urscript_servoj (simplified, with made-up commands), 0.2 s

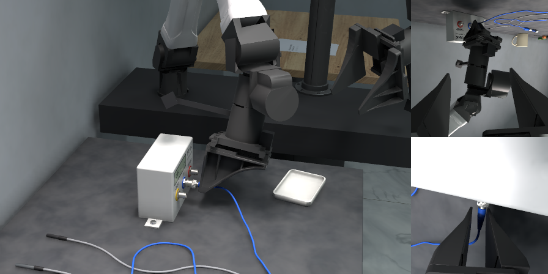R joints 37 26 108 36 107 -55, 403 -148 42, 30 -14 -94, -95 -3 -30, 18. L joints 46 -43 163 -9 83 4, 248 73 158, 56 -75 -35, 77 63 -10, 75. Camera 1275 49 564, -88 -20 -44, -23 97 1
right: servoj([0.6402, 0.4525, 1.8876, 0.6354, 1.8623, -0.9650])
right: rq_move(194)
left: servoj([0.7974, -0.7567, 2.8394, -0.1547, 1.4495, 0.0638])
left: rq_move(0)

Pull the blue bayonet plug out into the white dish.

right: servoj([0.6396, 0.4526, 1.8874, 0.6351, 1.8617, -0.9673])
right: rq_move(201)
